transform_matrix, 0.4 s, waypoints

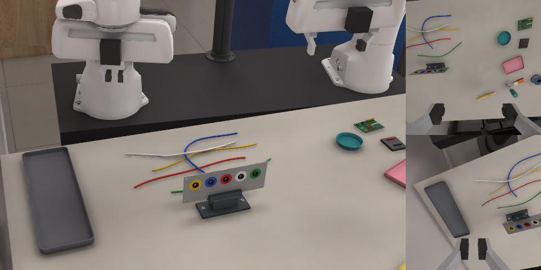R 395 -395 1002, -1 0 -100, 26 97 -1, 13. L 485 -21 1071, 0 0 -100, 0 100 0, 80. Camera 1241 -509 1445, -79 27 -55, 28 96 6
right matrix: -0.966 0.258 -0.009 0.395 0.258 0.966 -0.004 -0.395 0.007 -0.006 -1.000 1.002; gripper: 0.013
left matrix: -1.000 0.000 0.000 0.485 0.000 1.000 0.000 -0.021 0.000 0.000 -1.000 1.071; gripper: 0.080

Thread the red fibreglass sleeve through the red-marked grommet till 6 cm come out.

right matrix: -0.731 0.682 -0.004 0.410 0.682 0.731 0.001 -0.324 0.003 -0.002 -1.000 0.924
